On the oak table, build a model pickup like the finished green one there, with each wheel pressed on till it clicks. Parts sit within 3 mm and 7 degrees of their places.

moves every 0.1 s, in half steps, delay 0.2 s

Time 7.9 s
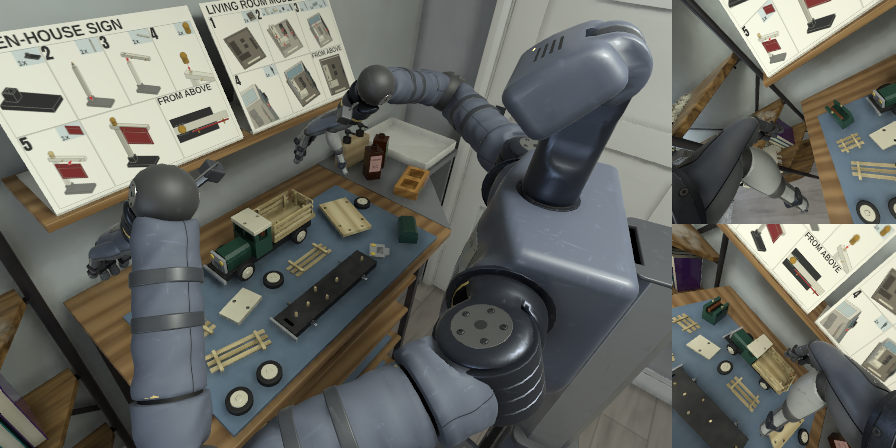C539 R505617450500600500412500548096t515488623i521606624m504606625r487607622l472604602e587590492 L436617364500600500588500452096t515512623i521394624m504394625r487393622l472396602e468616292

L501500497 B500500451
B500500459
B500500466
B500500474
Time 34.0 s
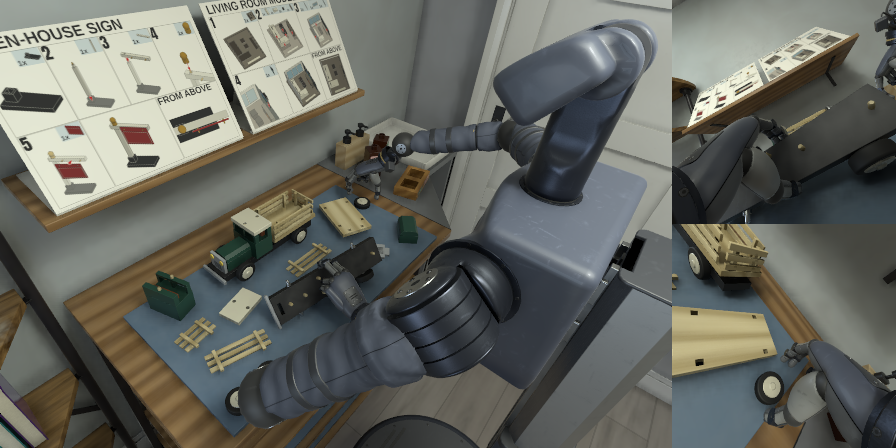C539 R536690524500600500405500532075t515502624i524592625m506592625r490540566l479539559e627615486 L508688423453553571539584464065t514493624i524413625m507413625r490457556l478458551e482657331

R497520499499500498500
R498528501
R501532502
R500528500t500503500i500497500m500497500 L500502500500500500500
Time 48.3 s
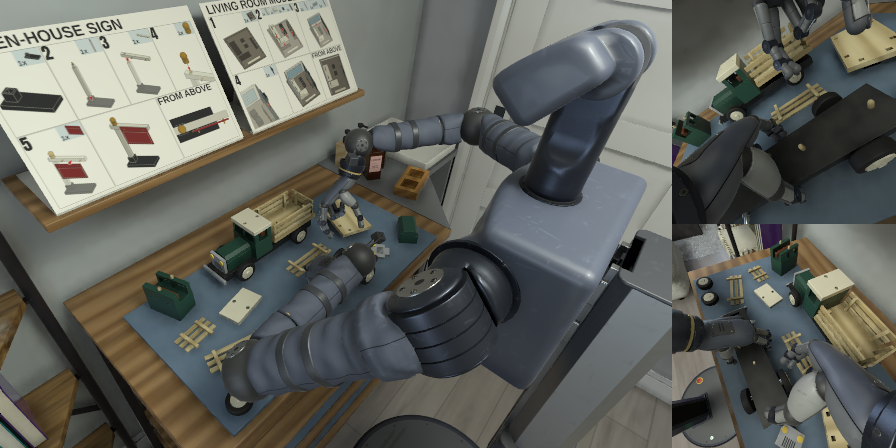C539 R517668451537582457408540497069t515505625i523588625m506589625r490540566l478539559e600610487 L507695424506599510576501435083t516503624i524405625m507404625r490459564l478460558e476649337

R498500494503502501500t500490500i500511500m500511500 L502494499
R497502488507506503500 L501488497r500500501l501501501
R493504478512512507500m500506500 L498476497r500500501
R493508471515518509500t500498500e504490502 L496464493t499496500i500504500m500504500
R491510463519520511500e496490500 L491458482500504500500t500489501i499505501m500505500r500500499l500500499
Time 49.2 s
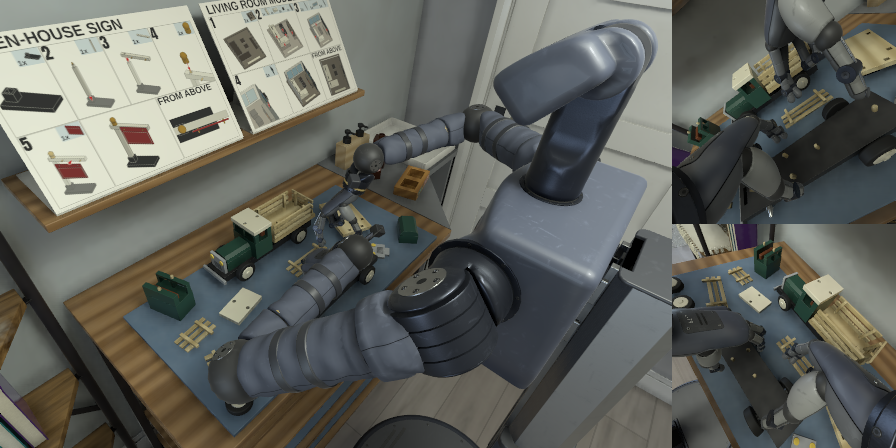C539 R514672442522592467407530521090t515495625i523599625m506599625r490540566l478539559e599609488 L504685419506599509573501431072t515496625i524409626m507408625r490460566l479461559e472645334

R487522461523522509500 L456496417497528502500
R489524464523522506500 L456500417498528504500t500503500i500499500
R489524464524524504500 L457504418498528504500e496430383
R489526464524524504500 L457510418497528502500
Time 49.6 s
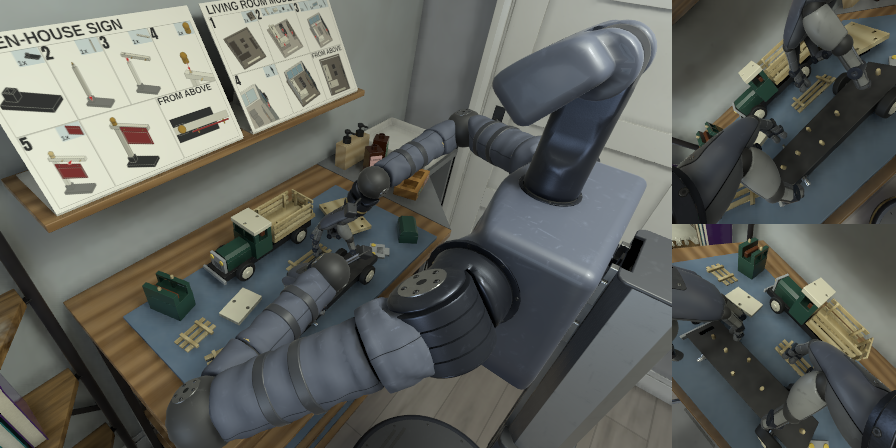C539 R511676434511597480410519540090t515495625i523599625m506599625r490540566l478539559e591611485 L495683401505600505558501418075t515498624i524408625m506408625r490460566l478461560e465635312

R488528467524522504500 L454514418497526502500
R489526472522520505500 L456518417498526504500
R492524472521518503500 L458520420498528504500
R494518480516514502500 L462522427499526503500
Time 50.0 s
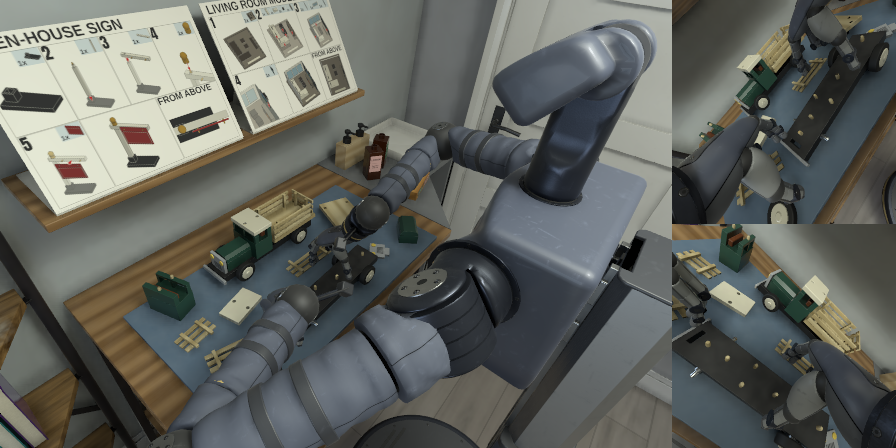C539 R508682427506600496418507557090t515495625i523599625m506599625r490540566l478539559e577617479 L485685383503600502540500408075t515499625i524408625m507408625r490460566l478461560e467620288

R497512488509508499500 L466522436499522503500
R500504496504504500500 L475518454499516503500
L485510474498510501500
L494506487
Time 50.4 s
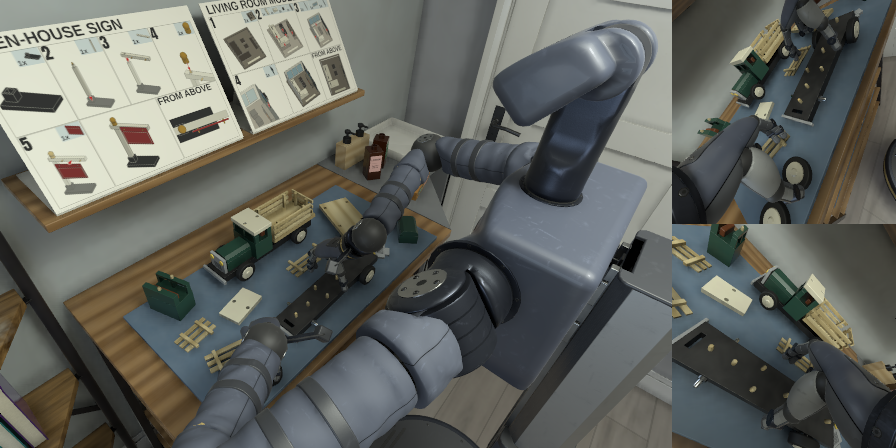C539 R507686423505600506424501565090t515495625i523599625m506599625r490540566l478539559e568622472 L478690368501600501523501403075t515499625i524408625m507408625r490460566l478461560e474608273

L499502498500502500500
L500500500
R500500500
R500502500
R500506500 L501504502
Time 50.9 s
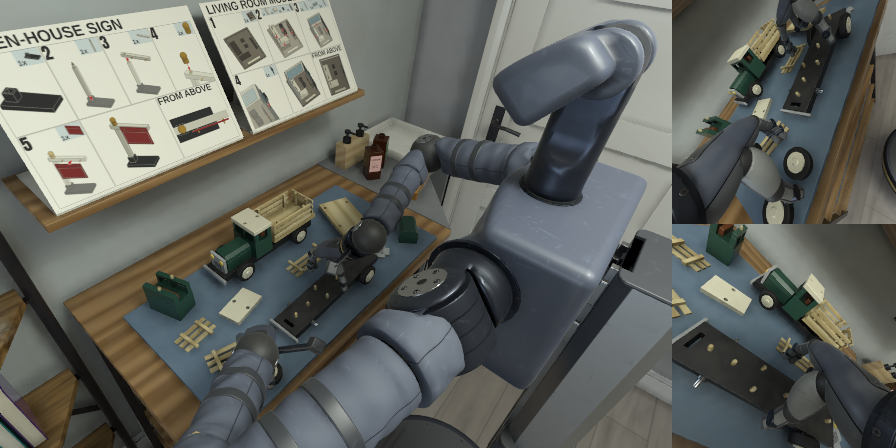C539 R507686424505600506424500565090t515495625i523599625m506599625r490540566l478539559e568622471 L476691365500600500519500402075t515499625i524408625m507408625r490460566l478461560e475606270

R501514502 L501510502
R501526502e501508497 L501522502
R502534503e501508497 L501530502
R501536502 L500532500
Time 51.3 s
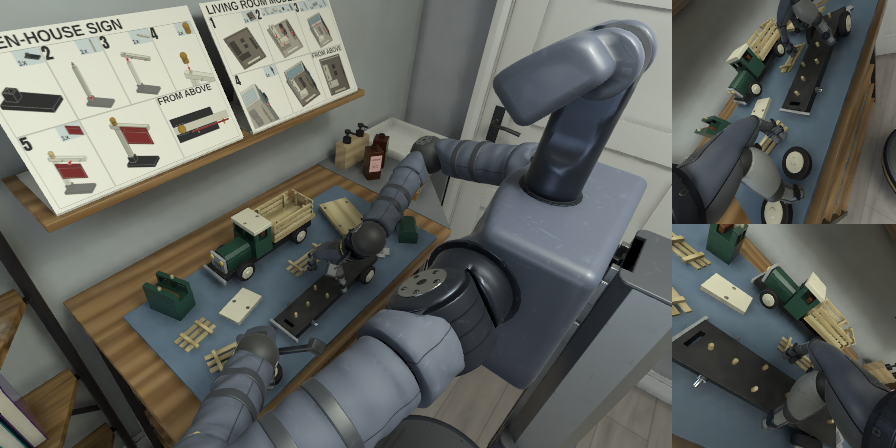C539 R507688424505600506424500565090t515495625i523599625m506599625r490540566l478539559e568623471 L476692366500600500519500402075t515499625i524408625m507408625r490460566l478461560e475606271

R501532502t500503500i500496500m500497500 L500528500t500496500i500503500m500504500
R503522501t500509501i500495501m500495500r500500499 L500518500t500495500m500503500r500500499l501500499
R503512501t500502500i500497500m500497500r501500500 L500510500t501480499i500510500m500510499r500500497l501500498
Rt500510501i500495501m500494500r500500499l501500499 L500504500t500496500i500502500m500502500r500500499l500500499
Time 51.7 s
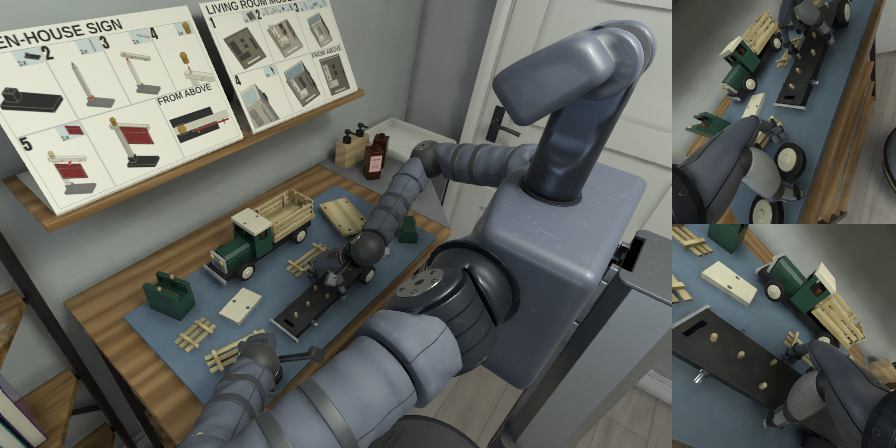C539 R507695424505600506424500565086t515496625i523597625m506598625r490540566l478539559e568626470 L476699366501600500519500402072t515497625i524410625m507410625r490460566l478461560e474610273

R500502500t500498499i500500499m500501500r500500501l501500500 Lt500503500i500499500m500499500r500500501
Lt499509500i500496500l500500501
Rt500500499i500498499m500495500l500500501 Lt500497500i500505500m500505500
Ri500495500m500495500 Lt500496500i500505500m500505500
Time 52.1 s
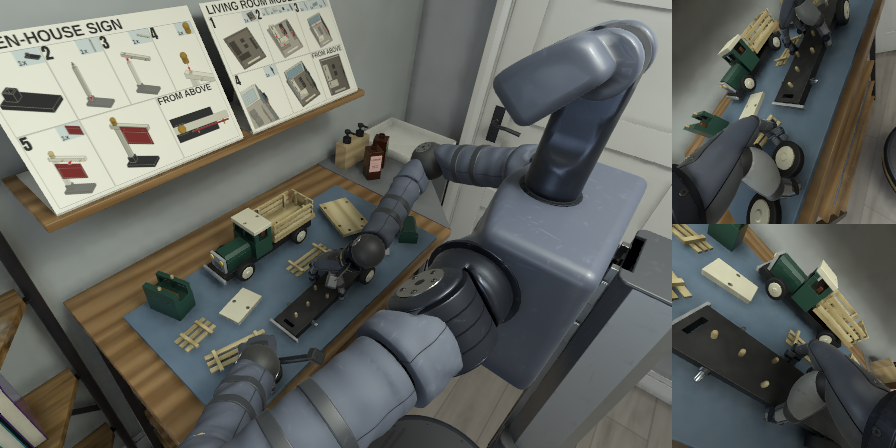C539 R507696424505600506424500565077t515502625i523593626m506594625r490540566l479539559e569627470 L476699366500600500519500402063t515491625i524413625m507413625r490460566l478461559e474610273

Rt500505500i500494500m500495500
Rt500505500i500494500m500495500 Lt500496500i500505500m500505500
Rt500505500i500494500m500495500 Lm500505500
Rt499500500i500499500m500499500 Lt500496500i500505500m500505500
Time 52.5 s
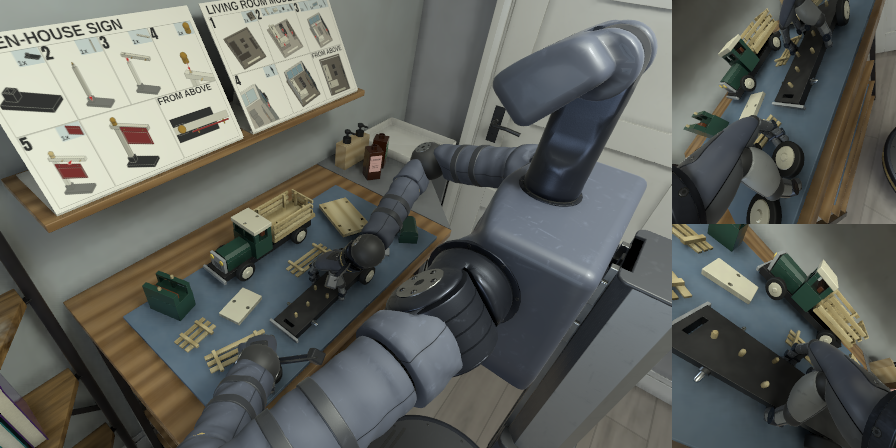C539 R507696424505600506424500565071t515503624i523589625m506590625r490540567l479539560e569627470 L476699366500600500519500402057t515490625i524417625m507417625r490460566l479461560e474610273

Rt500518499i500491500m500492499r500500498l500500499 Lt500501500i500505500m500505500
Rt502537495i499482499m500484497r500500497l500500497 Li500501500m499500500
Rt504551487i498474497m499476495l501500497 Lt501482498i499508499m500508498r500500498l500500499
Rt504549488r500500497 Lt503462491i499515497m499515496r500500497l500500497
Rt504550486i498472496m499475494r500500497l501501497 Lt504451483i498523494m500522492l501500497
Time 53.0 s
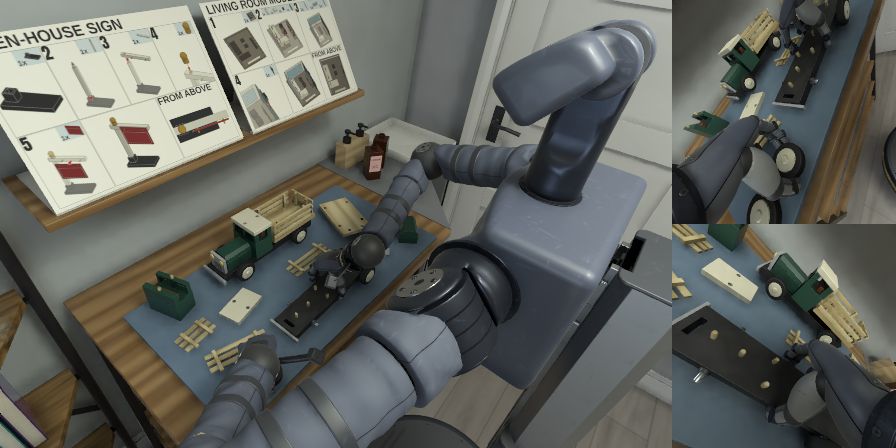C539 R507696424505600506424500565067t515506624i524587625m507587625r490540565l479539559e569627470 L476699366500600500519500402052t515490625i524422626m506422625r490460566l479461560e474610273

Lr500500497
Rr500500497 Lt504453482i497527493m499525491r500500497l501499498
Rr500500497l500500498 Ll501500498
Lr500500497l500500498
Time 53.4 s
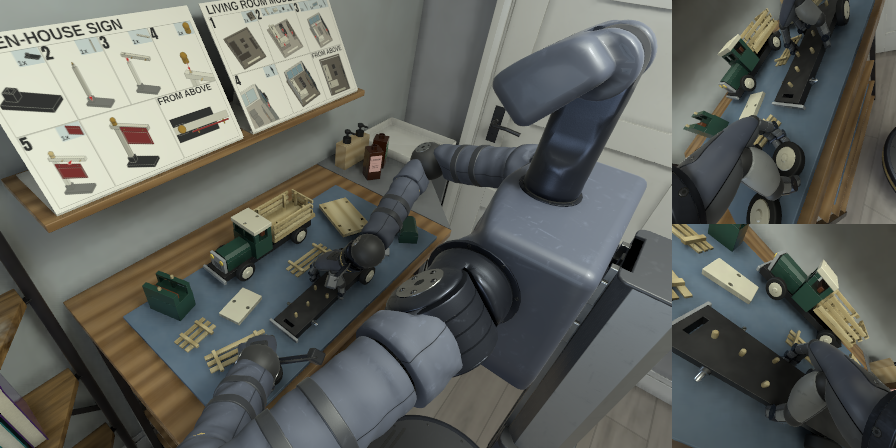C539 R507696424505600506424500565065t515507624i523587625m506587625r490540562l479540555e569627470 L476699366500600500519500402047t515485624i524422625m507422625r490460563l479461557e474610273

Rr500501497l500500498 Lr500500497l500500498
hold
R500498500 L500498500m501524492r500499497l500499498
R500496500499500498500r499501499l500501499 L500494500
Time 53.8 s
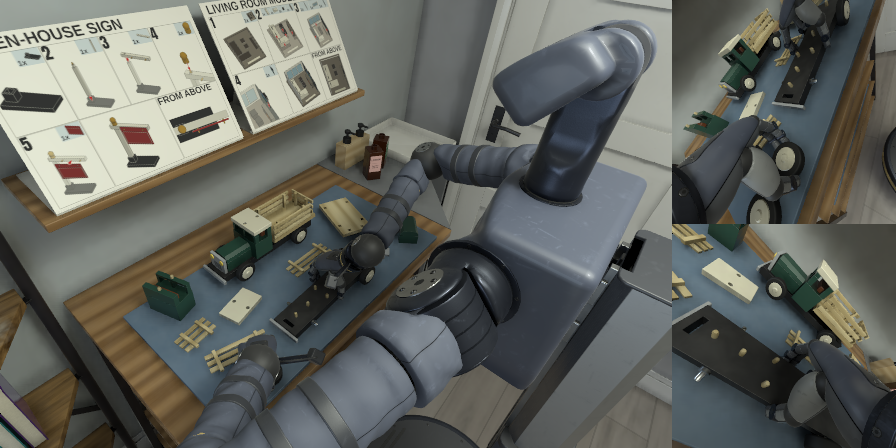C539 R507696424505600506424500565065t515507624i523587625m506587625r490540559l479540553e569627470 L476699366500600500519500402047t515485624i523422625m505423625r490460560l479460554e474610273

R500490500494500494500 L500486500
R498482501490502488500 L502474499r499499499l500499499
R497478502485502481500r500501499l500501499 L503462501499504503500
R497478502480502477500 L504452502498512504500
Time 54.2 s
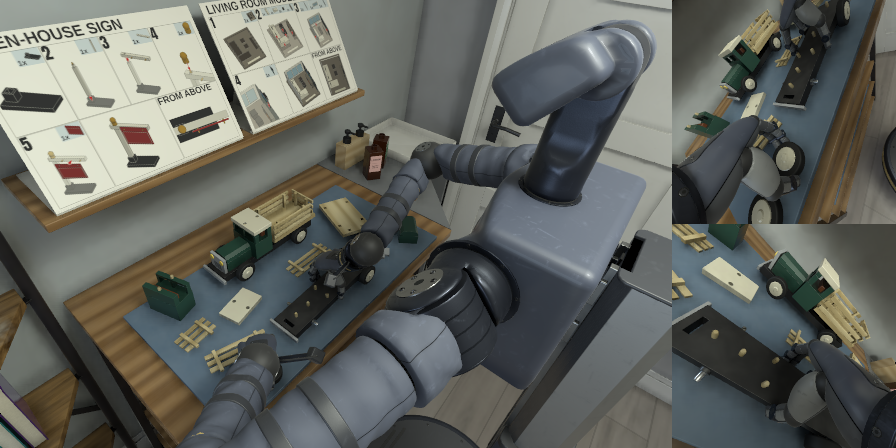C539 R508696424508600504424503565065t515507624i523587625m506587625r490541557l479541552e569626470 L476698366500600500519500402047t515485624i523422625m506423625r490459557l479460552e474610273

R495478503477502475500 L503448505497518507500r500499499l500499499
R495480503475502473500e495482503 L506446506498524508500
R497484502476504470500e494486502 L511446510498530508500
R497488502476504470500e491494497 L512448511498532511500
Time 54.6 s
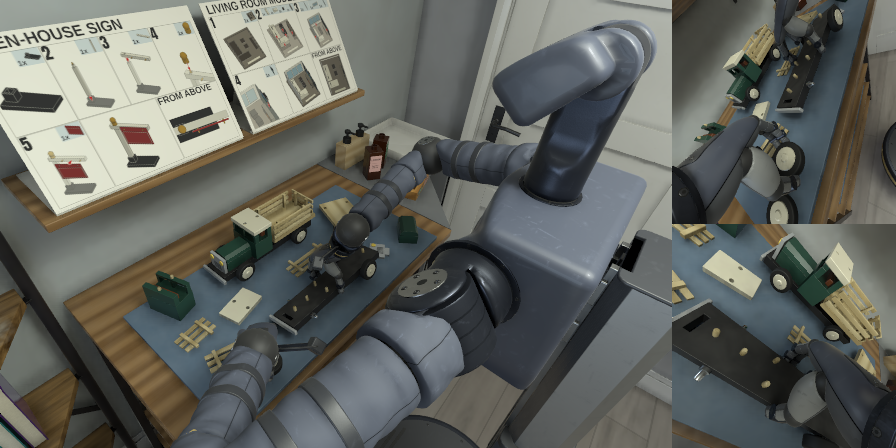C539 R507691424524597490427525564065t515507624i523587625m506587625r490542556l478542551e569624472 L476689366497600499512499401047t515485624i523422625m506423625r490458557l478458551e475606270

R497490502477502472500e488498493 L513450513498532511500
R498490504475502473500e487500491 L515450516498532511500
R498492504475504473500 L519452519500534512500
R497496502477504472500 L521456522500534512500
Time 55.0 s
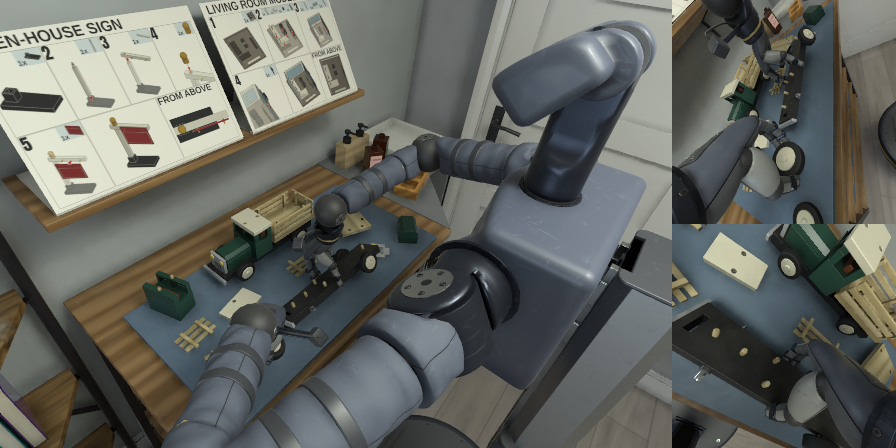C539 R507688424546584470438554557065t515507624i523587625m506587625r490542556l478542551e566622470 L479676369488599499486498401047t515485624i523422625m506423625r490458556l478458551e475603270

R497496502477502472500 L523460525500532512500
R497498502477502472500 L527464530502532511500
R498502501477502472500 L529472534502532511500e474502533
R498508501478502474500 L530476535504532509500
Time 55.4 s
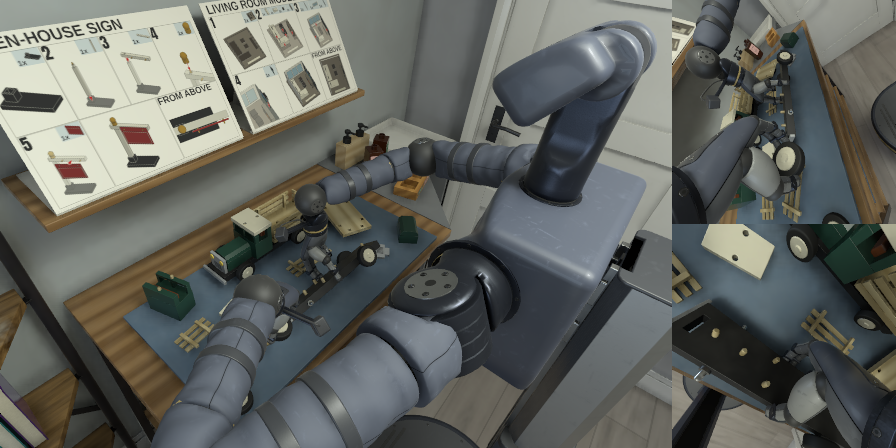C539 R507687424559568456452573548065t515507624i523587625m506587625r490542556l478542551e563624468 L483667373481598503465496406047t515485624i523422625m506423625r490458556l478458551e473603273

R499510503483502480500 L533482536504532509500
R501510502489502486500 L536492537504532509500
R502510499495502492500 L535498539507532510500
R500506500 L535506539507532510500
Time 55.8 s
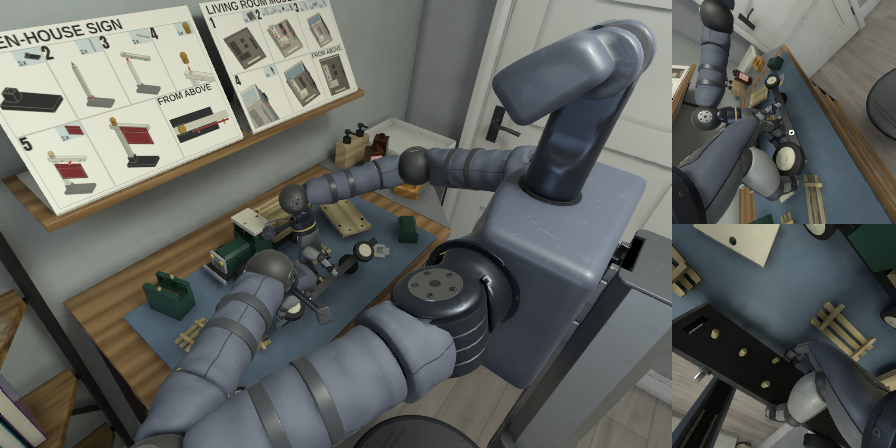C539 R507688424569548446468588536065t515507624i523587625m506588625r490542556l478542551e559627462 L489662381475596511444494418047t515485624i523422625m506423625r490458556l478458551e467605281

R500504500 L533514536507532510500
L529522534507530507500
L521530529507528507500
L512534523506522506500
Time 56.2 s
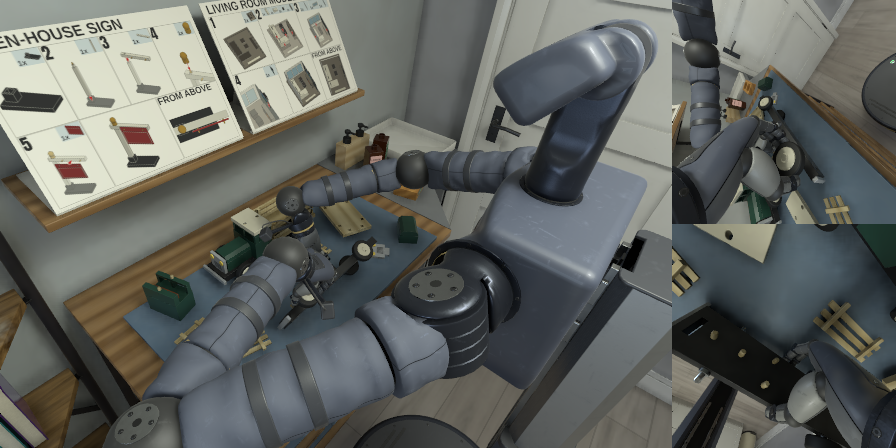C539 R507689424570543444471590533065t515506624i523587625m506587625r490542556l478542551e557627460 L496663390471593521426492434047t515485624i523422625m506423625r490458556l478458551e462609292

L503534519504514502500
R502504499500500500500 L495534515501508502500
L495528510
L494518506
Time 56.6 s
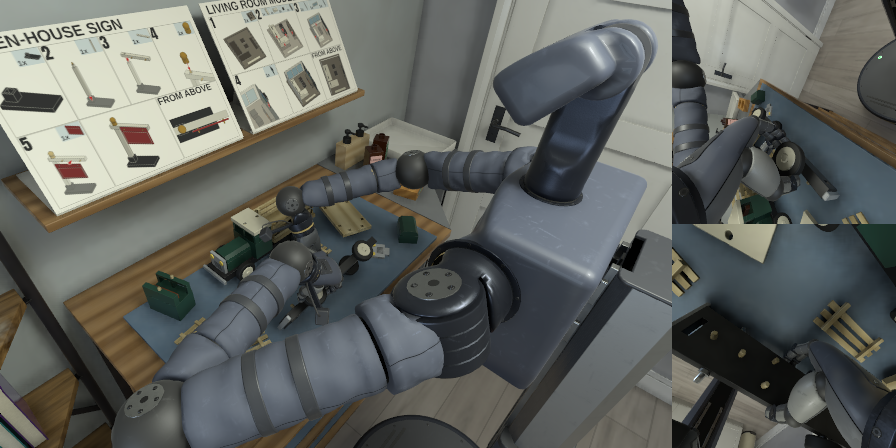C539 R507689424570544444471590533065t515506624i523586625m506587625r490542556l478542551e557628460 L499670396472591530416491446047t515485624i523422625m506423625r490458556l478458551e461613299

L498508504
L498504501
hold
hold
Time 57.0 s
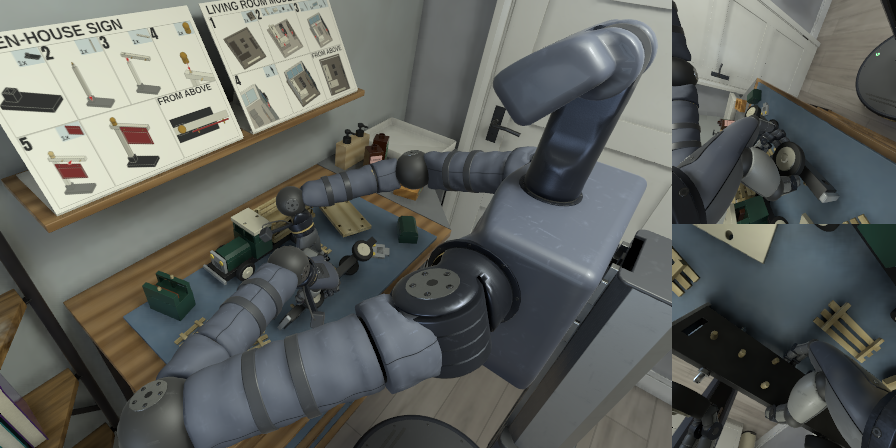C539 R507689424570543444471590533065t515506624i523586625m506586625r490542556l478542551e557628460 L498674398472591530415491448047t515485624i523422625m506423625r490458556l478458551e461616301

L500498500
hold
hold
L501498502
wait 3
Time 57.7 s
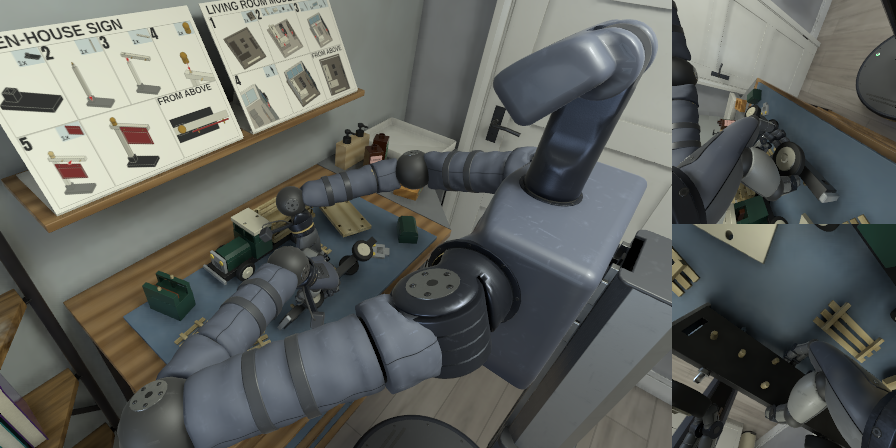C539 R507689424570543444471590533065t515506624i523586625m506586625r490542556l478542551e557628460 L498674398472591530415491448047t515485624i523422625m506423625r490458556l478458551e461616301

L499502498
L497504499503500501500
L496508500504502500500
L496510500
L497510502502500499500
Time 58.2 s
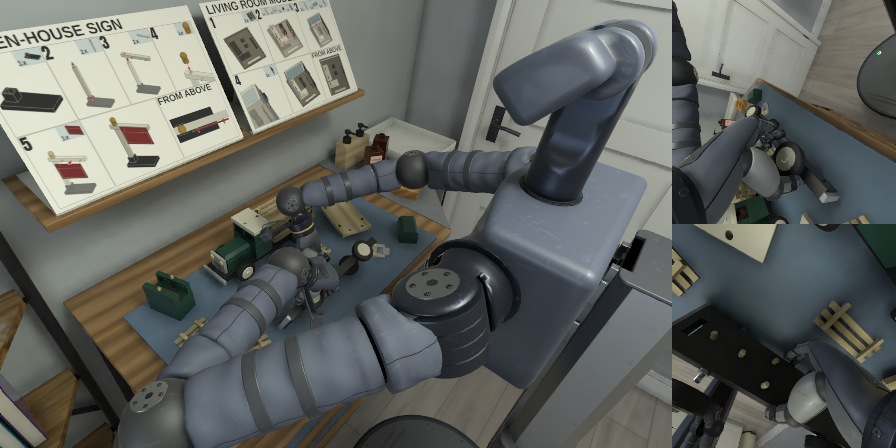C539 R507689424570543444471590533065t515506624i523586625m506586625r490542556l478542551e557628460 L498675398472591531415492448047t515485624i523422625m506423625r490458556l478458551e461616300

L496510505
L496510505
Rt506551486m500476495r500501499 L496510505
L498510504
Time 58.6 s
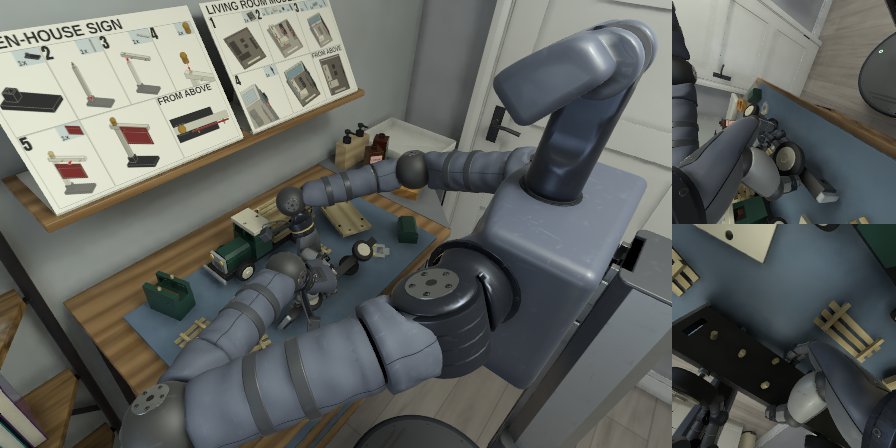C539 R507689424570543444471590533065t515506624i523586625m506586625r490542556l478542551e557628460 L497677399472590532415493448047t515485624i523422625m506423625r490458556l478458551e461617300

L498510504
L495510503
L493514504
L493516507
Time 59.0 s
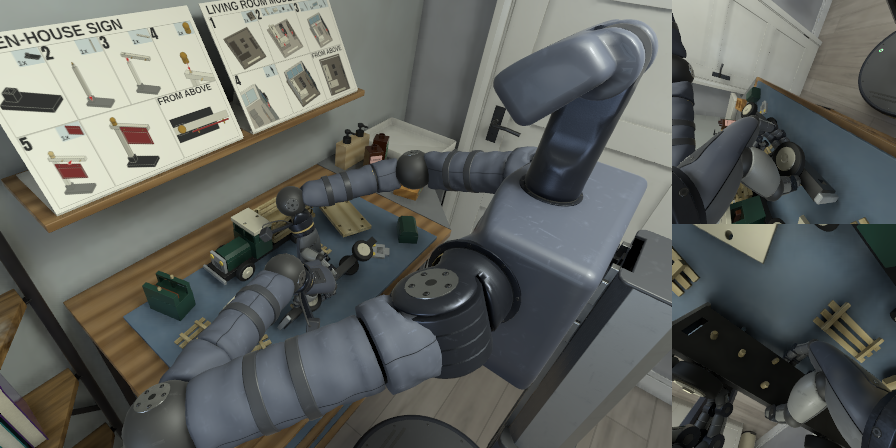C539 R507689424570543444471590533065t515506624i523586625m507586625r490543556l478542551e557628460 L496679399472590533415493448047t515485624i523423625m506423625r490458556l478458551e461618301

L493518507
L492518505
L492518505
R497500502 L497502502
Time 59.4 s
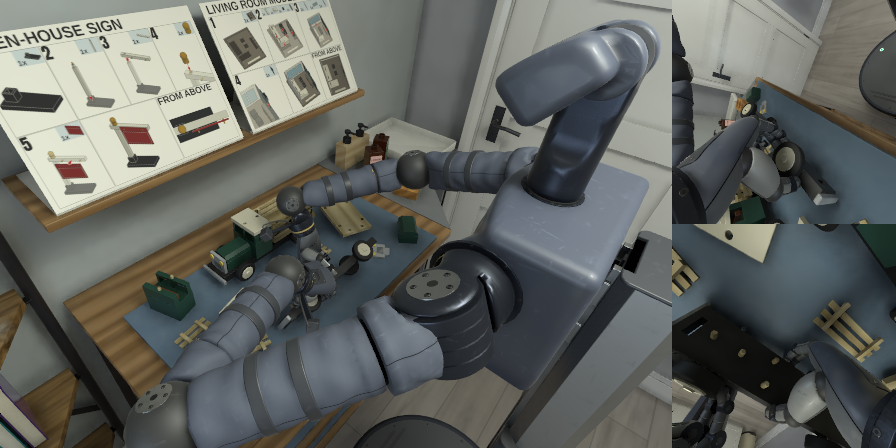C539 R507689424570544444471590533065t515506624i523586625m507587625r490543556l478542551e557628460 L497680400473590533415493448047t514486624i523424625m507424624r490458556l478458551e461618301

hold
L497504502500500500500
hold
hold
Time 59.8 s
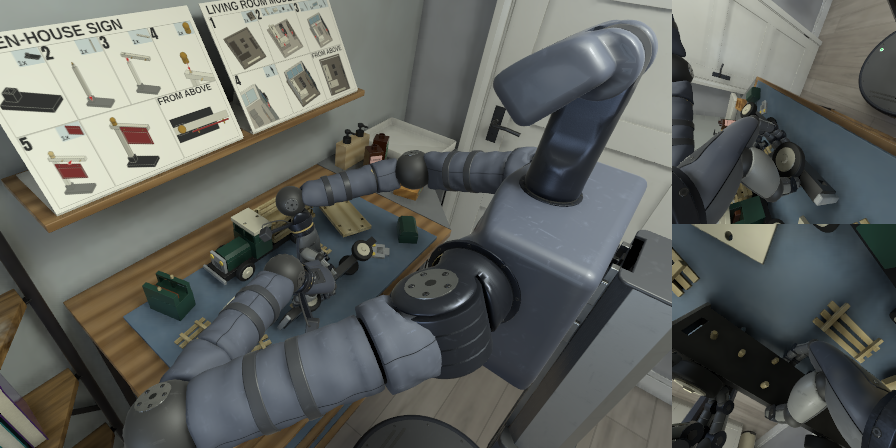C539 R507689424571543444471590533065t515506624i523586625m507586625r490543556l478542551e557628460 L496679400473590533415493448047t514486624i523424625m507424624r490458556l478458551e461618301

hold
L497502499
L499500498
L499498498
L499496498
hold
L502498499
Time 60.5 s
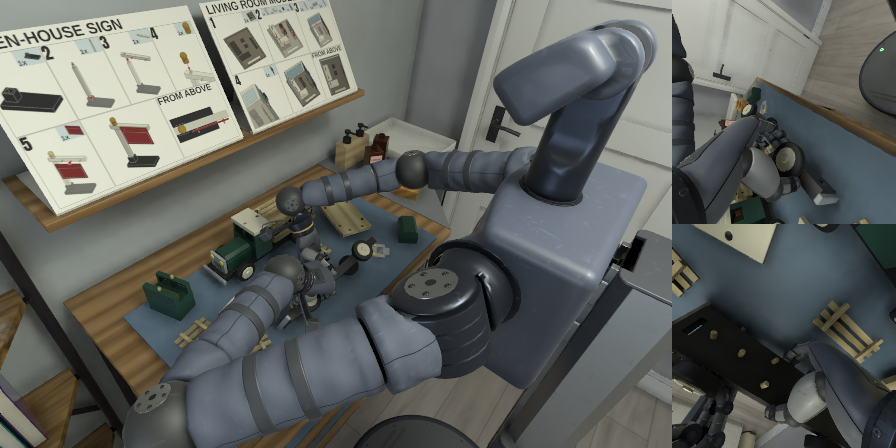C539 R507689424570543444471590533065t516506624i524586625m507586625r490543556l478542551e557628460 L496679400473590533415493448047t514486624i523424625m507424625r490458556l478458551e461618301

L502498499
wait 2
L500502500
L498504501t504462490i499519496m499518495r500499500
L498504501t501486499i500506500m500506499r500499500
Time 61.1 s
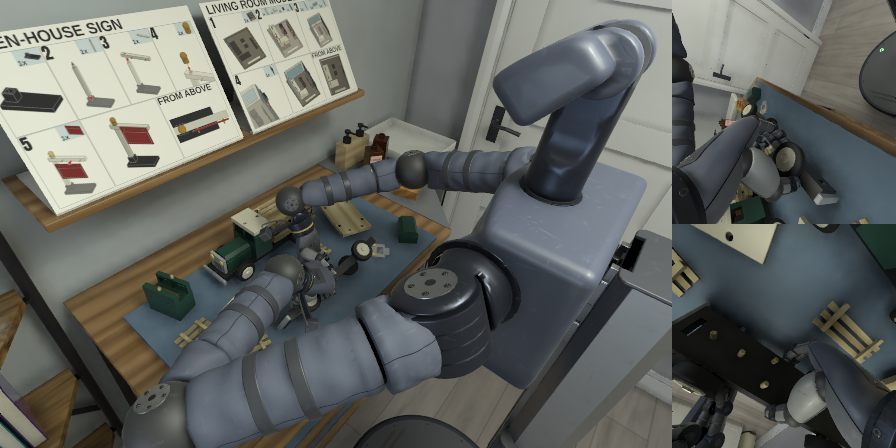C539 R507689424571543444471590533065t516506624i524586625m507586625r490543556l478542551e557627460 L496679400473590533415493448047t514486624i523424625m507424625r490458556l478458551e461618301

Lt500501500i500499500m500499500r500501500
Lt500502500i499498500m500498500r500501500
Lt500502500i499497500m500497500
Lt500503499i500496500m500496500
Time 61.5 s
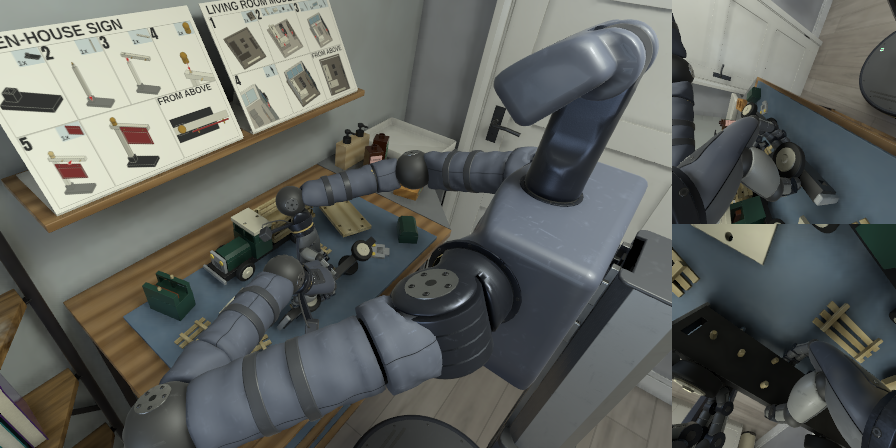C539 R507689424570544444471590533065t516506624i524586625m507586625r490543556l478542551e557627460 L496679400473590533415493448051t514488624i524422626m506423625r490458556l478458551e461618301

Lt501510499i500488500m500488500r500500503l500502503
Lt501510500i500490500r500501503l500501503
Lt501505501i500495500m500494501r500501507l501502506
Lt500499501l501501503
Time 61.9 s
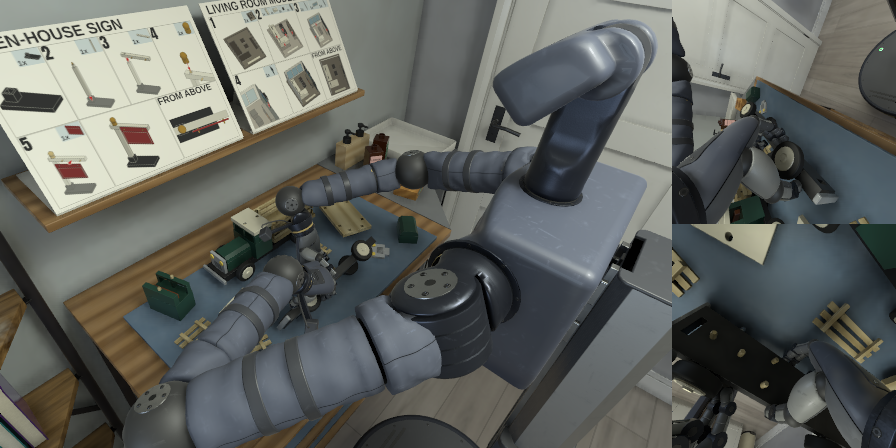C539 R507689424571543444471590533065t516506624i524586625m507586625r490543556l478542551e557627460 L496680400472590533415493448065t514494624i524414626m506414625r490458557l478459552e461618301

Lm500501500
Lr500501503l500500502
Lt500499500r500500502
Lt500499500r500500502
Ll500500502
